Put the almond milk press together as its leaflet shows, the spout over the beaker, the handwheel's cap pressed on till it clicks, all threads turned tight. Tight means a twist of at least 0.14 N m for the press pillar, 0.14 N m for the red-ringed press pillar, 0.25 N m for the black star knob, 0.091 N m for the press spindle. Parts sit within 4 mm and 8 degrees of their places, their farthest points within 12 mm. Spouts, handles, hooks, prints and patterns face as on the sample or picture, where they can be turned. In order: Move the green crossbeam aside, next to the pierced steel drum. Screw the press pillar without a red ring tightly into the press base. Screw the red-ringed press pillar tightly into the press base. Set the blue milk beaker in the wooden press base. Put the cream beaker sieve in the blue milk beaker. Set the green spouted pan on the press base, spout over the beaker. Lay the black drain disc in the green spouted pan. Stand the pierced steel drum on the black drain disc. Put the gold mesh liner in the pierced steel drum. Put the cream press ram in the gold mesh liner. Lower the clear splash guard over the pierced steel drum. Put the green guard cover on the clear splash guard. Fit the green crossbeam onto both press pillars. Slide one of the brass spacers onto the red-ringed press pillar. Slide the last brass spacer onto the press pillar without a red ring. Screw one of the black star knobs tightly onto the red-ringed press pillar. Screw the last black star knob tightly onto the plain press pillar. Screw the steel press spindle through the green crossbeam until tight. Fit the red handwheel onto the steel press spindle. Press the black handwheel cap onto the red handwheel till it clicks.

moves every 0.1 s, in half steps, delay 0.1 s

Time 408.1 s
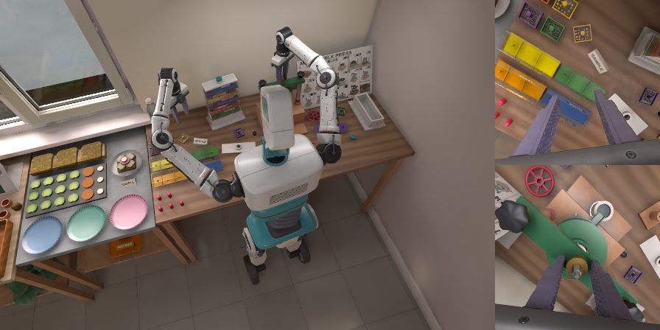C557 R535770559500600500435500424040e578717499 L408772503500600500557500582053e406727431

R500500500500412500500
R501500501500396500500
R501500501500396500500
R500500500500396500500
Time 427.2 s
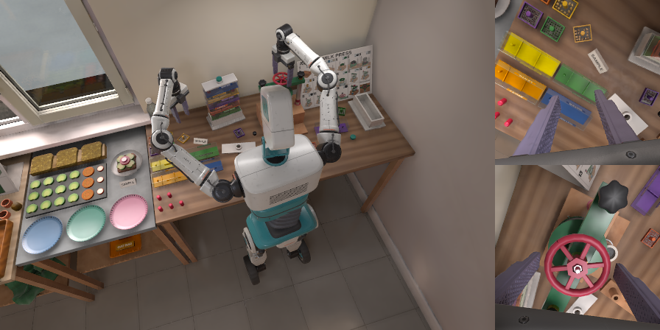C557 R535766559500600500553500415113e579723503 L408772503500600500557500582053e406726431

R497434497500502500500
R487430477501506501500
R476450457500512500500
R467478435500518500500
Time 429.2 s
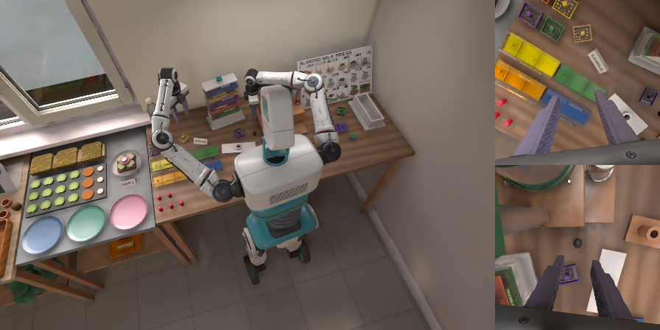C557 R496807533500600500510500400041e566729506 L408772503500600500557500582053e406727431

R500600500
R500592500
R500580500
R500560500
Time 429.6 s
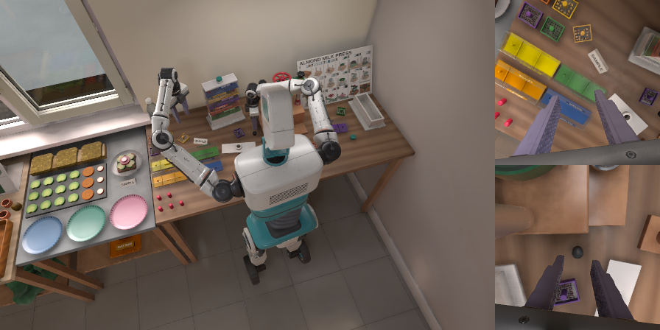C557 R496828532500600500510500401041e564738509 L408772503500600500557500582053e406727431

R500540500
R500518500
R500504500
hold
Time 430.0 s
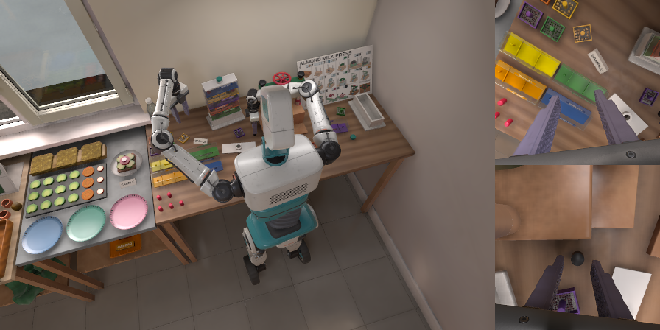C557 R496836532500600500510500401041e563742510 L408772503500600500557500582053e406727431

hold
R500518500
R500536500
R499542499
R499534501
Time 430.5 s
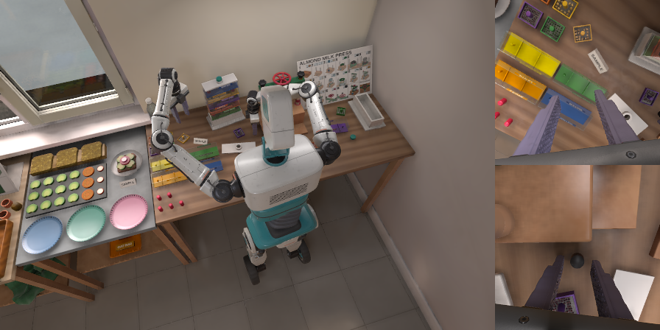C557 R496840532500600500510500401041e563745511 L408772503500600500557500582053e406727431

R500520500
R500506500
hold
R500500500500500500460
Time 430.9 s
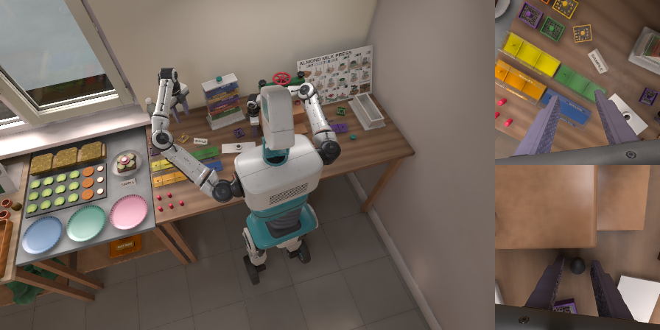C557 R496845532500600500510500401041e562747511 L408772503500600500557500582053e406727431

hold
hold
hold
hold
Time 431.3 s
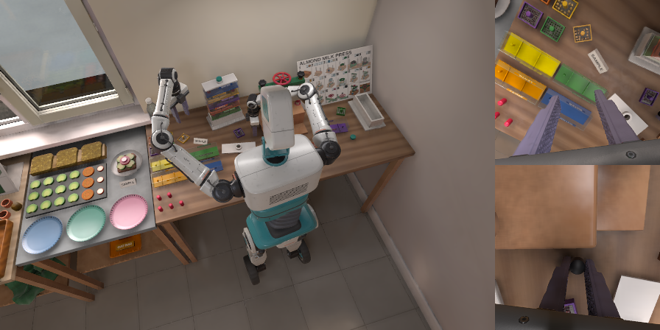C557 R496845532500600500510500401022e562747511 L408772503500600500557500582053e406727431

hold
R500490500
R500474500
R500444500
R500420500
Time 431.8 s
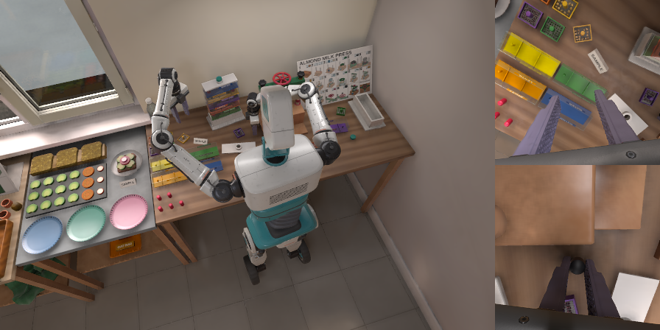C557 R496840532500600500510500401022e562746511 L408772503500600500557500582053e406727431

R500402500
R500396500
R500392500
R500394500
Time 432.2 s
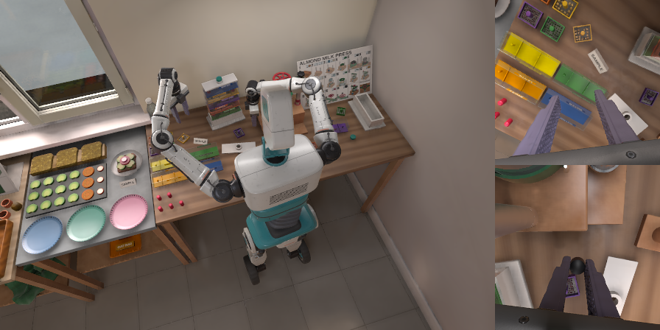C557 R496819532500600500510500401022e565736509 L408772503500600500557500582053e406727431

R500394500
R500394500
R501394501
R501394501
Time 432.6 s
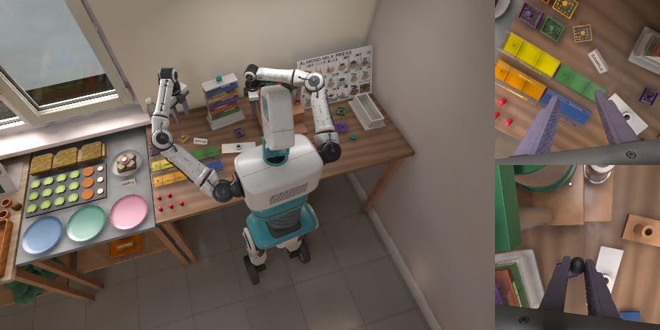C557 R496792533500600500510500400022e566725503 L408772503500600500557500582053e406727431

R507394505
R514394509
R522398515
R533404524
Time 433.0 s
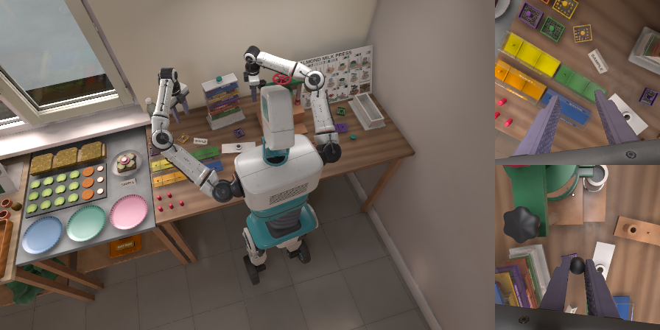C557 R498772534500600500510500401022e564719500 L408772503500600500557500582053e406727431

R547418533
R562432544500502500500
R576454553
R584474559
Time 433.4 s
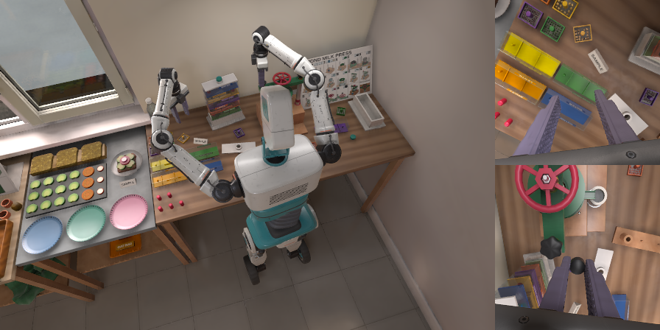C557 R512754543499600500509500400022e564716497 L408772503500600500557500582053e406727431

R588488560500502497500
R588498560
R577508554501502499500
R563516545
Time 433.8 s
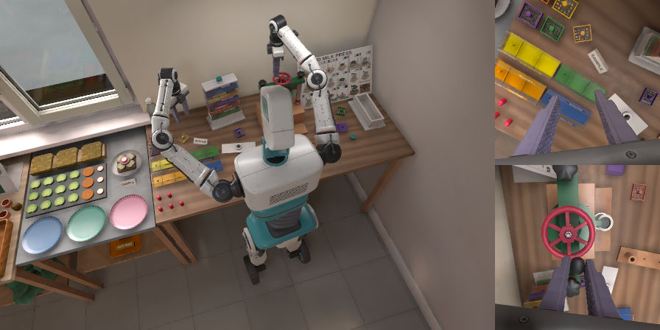C557 R529752555500600499508499400022e567717499 L408772503500600500557500582053e406727431

R537524526
R511528509
R500518500
hold
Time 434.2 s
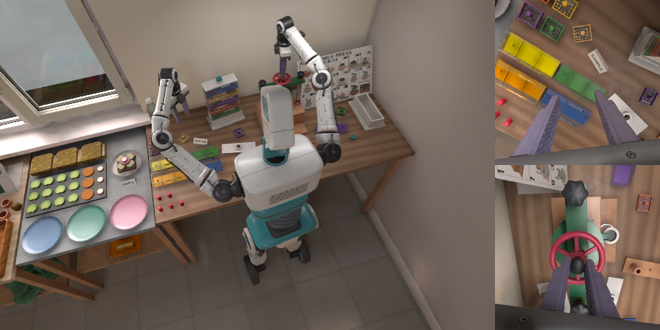C557 R536757559500600500508500400022e572720501 L408772503500600500557500582053e406727431

hold
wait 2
R499504501
R499508501
R500510500
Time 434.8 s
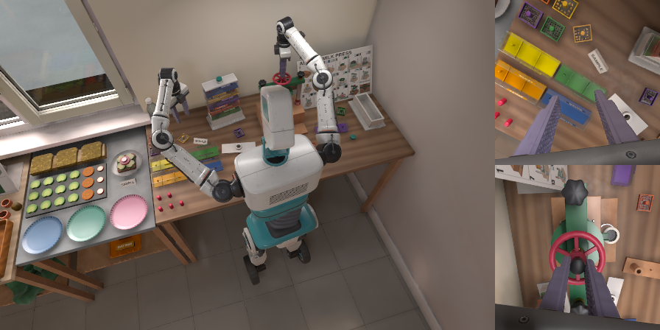C557 R535758559500600500508500400022e573720501 L408772503500600500557500582053e406727431

R501510499
R500510500
R500510500e506496497
R500510500
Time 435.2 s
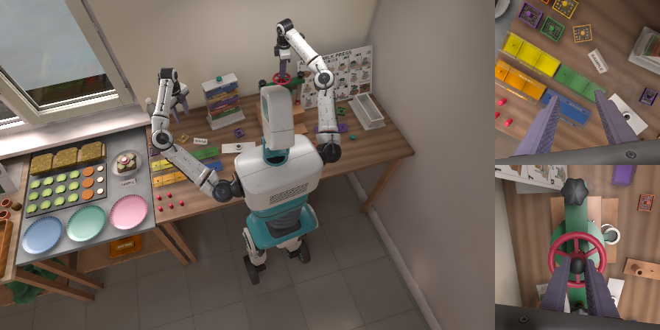C557 R535760559500600500508500400022e575721502 L408772503500600500557500582053e406727431

R500508500
R500506500
R500504500
hold
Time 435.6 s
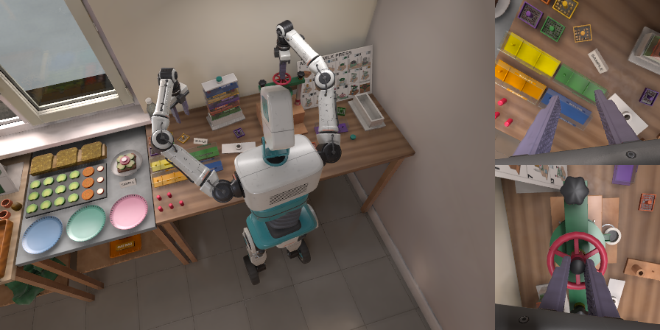C557 R535762559500600500508500400022e576720501 L408771503500600500557500582053e406727431

hold
R500506500
R500508500
R500512500
R500514500
R500516500
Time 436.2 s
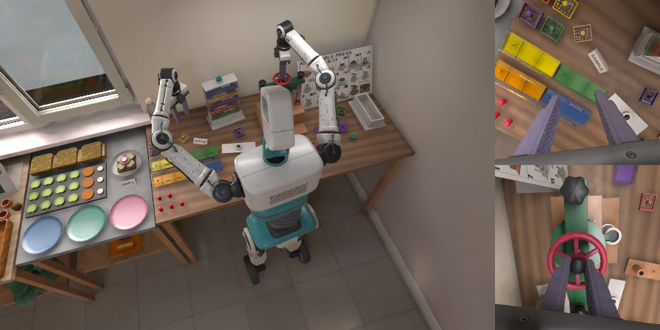C557 R535762559500600501508501400022e577720501 L408771502500600500557500582053e406727431

R500518500
hold
hold
R500520503
R500522503
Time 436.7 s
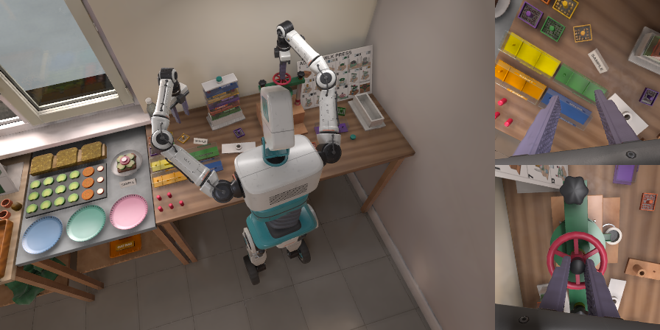C557 R535762559499600501508501400022e577720501 L408772502500600500557500582053e406727431

R499524501
R499526501
R500528503
R500530503
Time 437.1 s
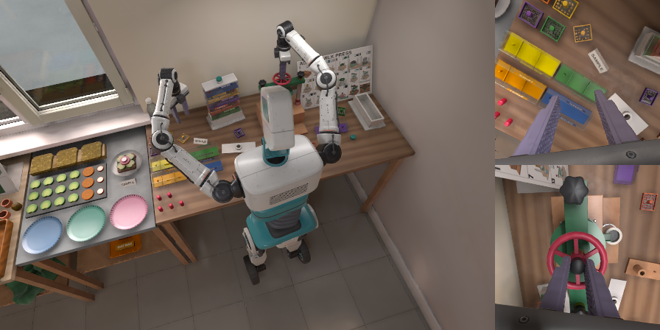C557 R535762559499600502508502400022e577720501 L408771502500600500557500582053e406727431

R500532503
R499534501
hold
hold
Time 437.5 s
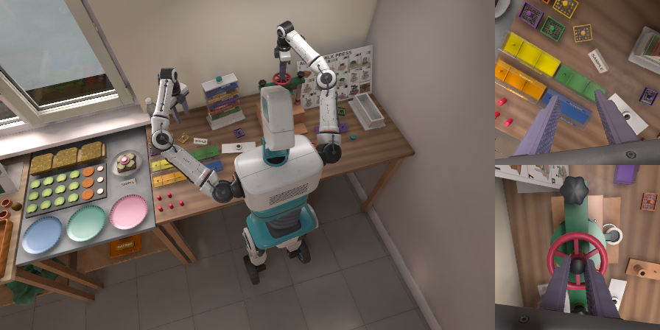C557 R535762559499600502507502400022e578720501 L408771502500600500557500582053e406727431

R499528501
R499524501
R499518501
R499514501
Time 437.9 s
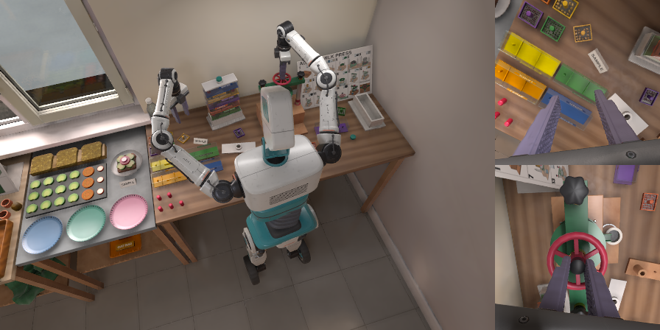C557 R535762559500600501508501400022e577720501 L408772502500600500557500582053e406727431

R500508500
R500504500
R500498500
R500494500
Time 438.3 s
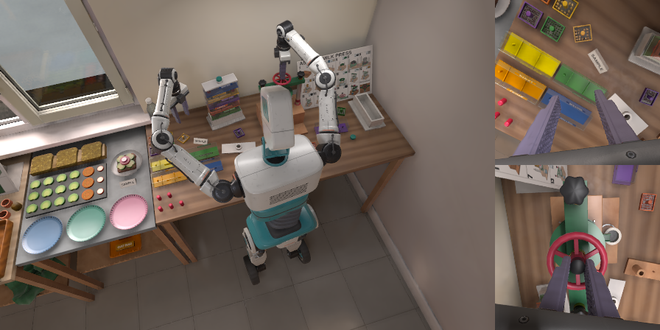C557 R535762559500600500508500400022e576720501 L408772503500600500557500582053e406727431

hold
hold
R500496500500500500515
R500500500
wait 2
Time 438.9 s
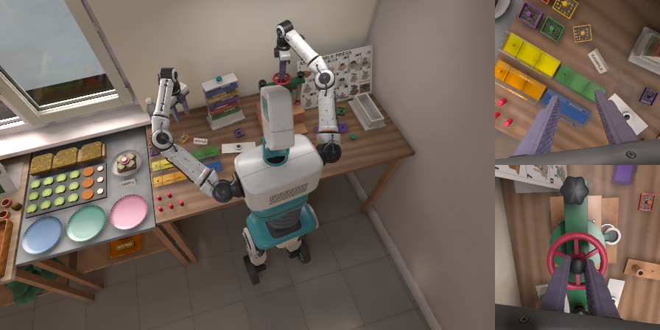C557 R535762559500600500508500400022e576720502 L408771503500600500557500582053e406727431

hold
hold
hold
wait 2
R500478500
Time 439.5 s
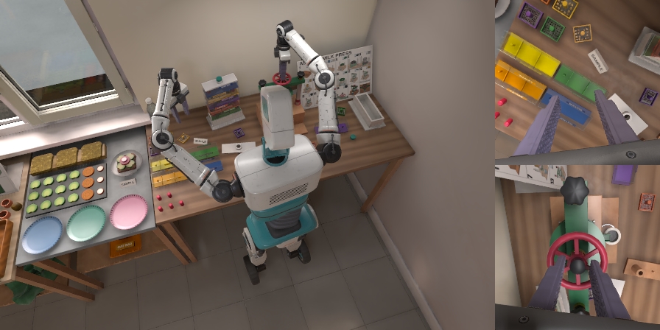C557 R535762559500600500508500400037e576720502 L408772503500600500557500582053e406727431

R502454496
R510448472
R522458447
R536474426
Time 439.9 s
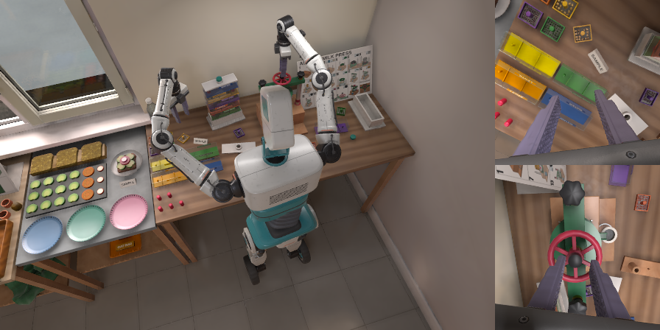C557 R536754557500600500508500400037e574718500 L408772503500600500557500582053e406727431

R541490411
R541498405e605480458
R539504404e593480450
R541508403e585492454
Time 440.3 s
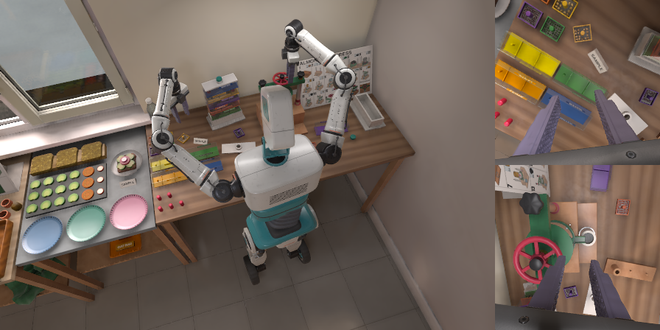C557 R544751539500600501508501400037e596712492 L408772503500600500557500582053e406727431

R542510404497500500540
R542510407497500500540
R538510411497500500540
R530508429497500500540
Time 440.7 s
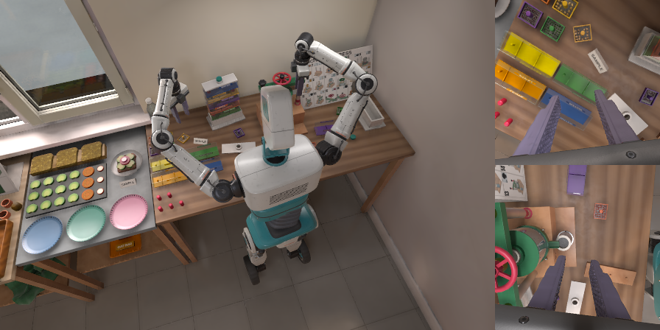C557 R553753518500600501508501400041e614713483 L408772503500600500557500582053e406727431

R522506450497500500540
R511502474497500500540
R503500492499500499540
R500500500499500499540
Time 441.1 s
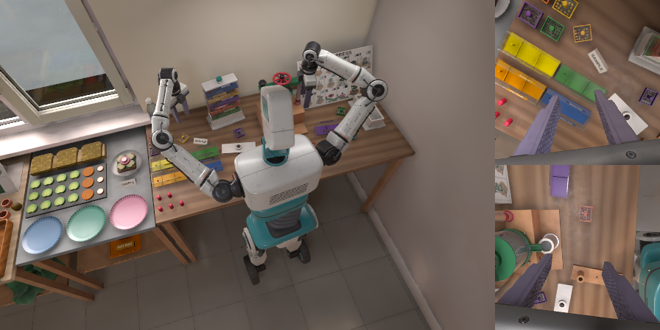C557 R558754506500600500508500400085e622715479 L408772503500600500557500582053e406727431

R500502500500500500532
hold
R500500500
hold
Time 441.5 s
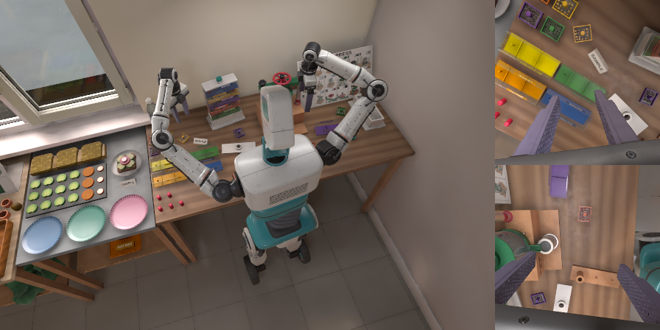C557 R558754506500600500508500400128e622715479 L408772503500600500557500582053e406727431

hold
hold
hold
hold
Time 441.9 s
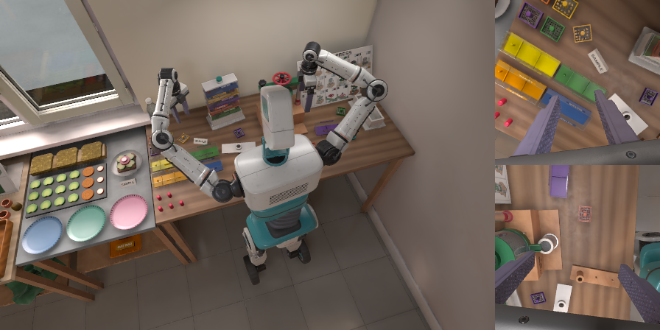C557 R558754506500600500508500400128e622715479 L408772503500600500557500582053e406726431

hold
hold
hold
hold
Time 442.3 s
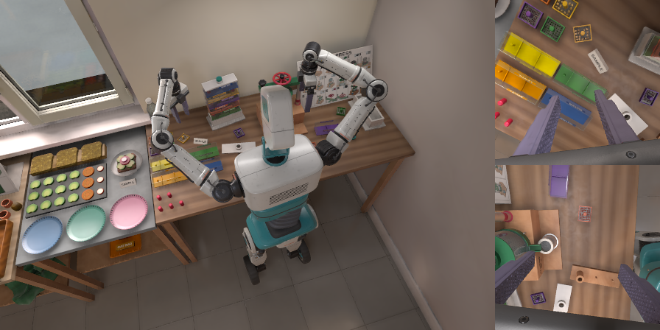C557 R558754506500600500508500400128e622715479 L408772503500600500557500582053e406726431

done
